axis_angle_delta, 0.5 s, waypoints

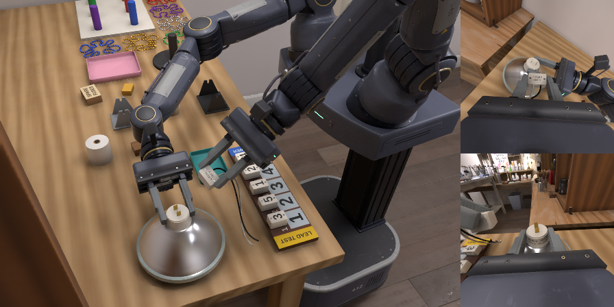R 625 238 103, 5 97 -24, 100 -5 0, 44. L 545 227 167, 81 3 -58, 25 -92 29, 37. Camera 740 721 697, -31 -67 -67, -91 42 1

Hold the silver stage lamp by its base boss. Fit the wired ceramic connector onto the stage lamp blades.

right position: 0.0 0.0 0.0; rotation: -0.13 0.96 0.25 0.1; gripper: 3.4
left position: 7.0 1.6 -0.6; rotation: 0.80 0.04 -0.59 19.1; gripper: 2.8
